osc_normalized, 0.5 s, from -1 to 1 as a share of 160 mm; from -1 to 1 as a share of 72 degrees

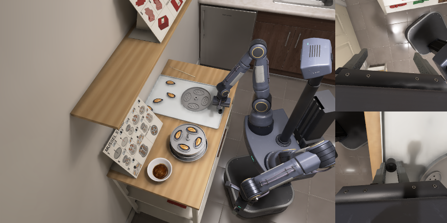R 275 -312 34, 1 0 -100, 91 -41 0, 24. L 377 343 181, 6 -6 -100, -70 -71 0, 110. Base. Camera 664 682 1503, -2 -59 -81, -98 16 -10

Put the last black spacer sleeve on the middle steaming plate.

[-0.001, 0.001, 0.165, 0.000, 0.000, 0.000, 0.99, -0.002, 0.001, 0.000, 0.000, 0.000, 0.000, -1.00, 0.000, 0.000, 0.000]
